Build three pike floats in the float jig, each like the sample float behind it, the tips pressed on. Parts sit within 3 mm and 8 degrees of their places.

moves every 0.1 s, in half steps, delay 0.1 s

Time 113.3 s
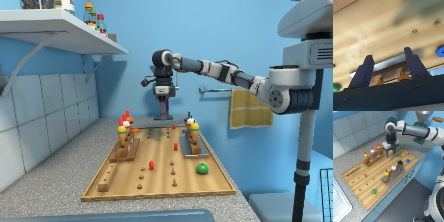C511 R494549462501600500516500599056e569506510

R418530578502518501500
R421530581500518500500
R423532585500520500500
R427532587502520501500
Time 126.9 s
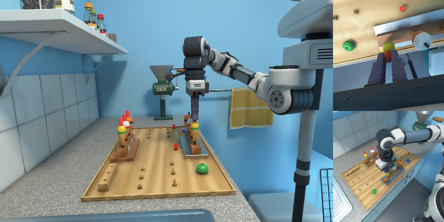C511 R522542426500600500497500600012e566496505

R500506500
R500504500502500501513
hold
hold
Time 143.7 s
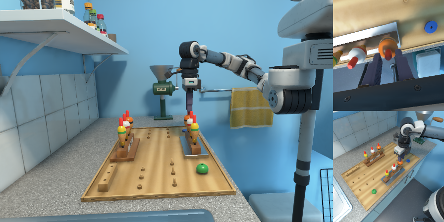C511 R521541461498600502497498600025e594499514

R507446495500500500540e505470491
R528440477498500499540e510470490
R549454457498500499540e517472491
R567468441498500499540e522474492
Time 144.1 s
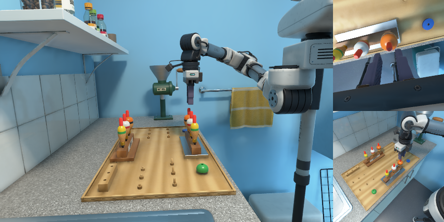C511 R524531458499600501497499600038e596493512

R573476436498500499540e523474490
R567482443498500496540
R552488457500500497536
R527494475498500499500
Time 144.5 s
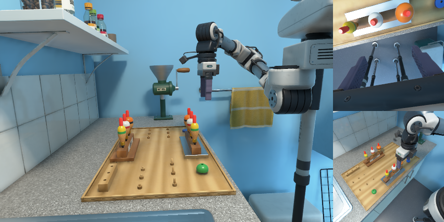C511 R537527447499600501497499600089e599490511

R510498490
hold
hold
hold
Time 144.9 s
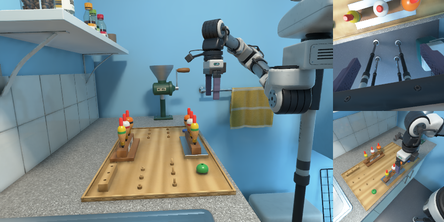C511 R540526444500600500497500600110e600489511

hold
hold
hold
hold
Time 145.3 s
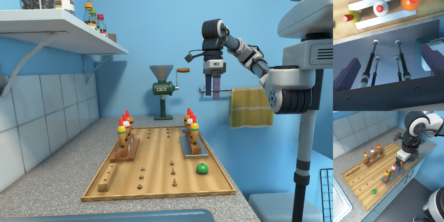C511 R540526444500600500497500600110e599489511

hold
hold
hold
hold
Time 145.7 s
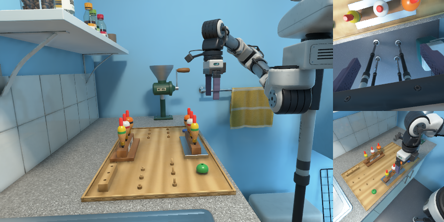C511 R540526444500600500497500600110e599489511

done
